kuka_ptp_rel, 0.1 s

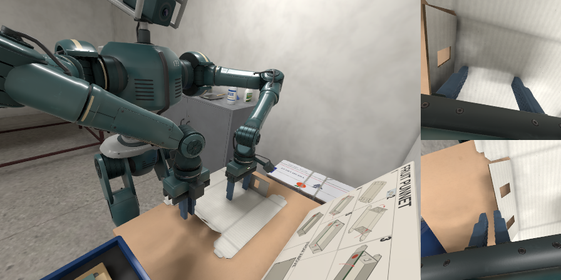R joints 102 30 -122 110 -88 60 -102, 404 -108 886, 1 5 -100, 3 100 5, 12. L joints 93 30 -119 105 -95 63 73, 412 116 844, 0 0 -100, -3 -100 0, 78. Torso joints 408. Base. Camera 696 -373 1274, -61 68 -41, 72 69 9

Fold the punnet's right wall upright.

R: PTP_REL {A1 -1.11, A2 0.65, A3 0.95, A4 -0.05, A5 -0.02, A6 -2.19, A7 -0.62}
R: GRIP(14.4)
L: PTP_REL {A1 0.05, A2 -0.05, A3 0.00, A4 0.10, A5 -0.05, A6 0.05, A7 0.16}
L: GRIP(77.7)
